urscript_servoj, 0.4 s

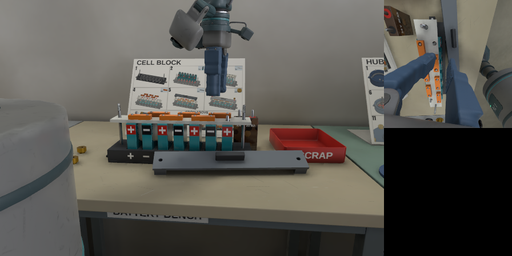R joints 50 34 105 -1 43 -109, 368 -409 995, -4 2 -100, -86 50 4, 28. Torso joints 264. Base. Camera -311 -275 1079, 96 -11 -25, -12 -99 -1
servoj([0.8734, 0.6004, 1.8285, -0.0241, 0.7466, -1.9020])
rq_move(176)
set_torso([0.264])
set_base([0.000, 0.000, 0.0000])

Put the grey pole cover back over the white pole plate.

servoj([0.9476, 0.6725, 1.7633, 0.0724, 0.8552, -1.2265])
set_base([0.000, 0.000, -0.0001])
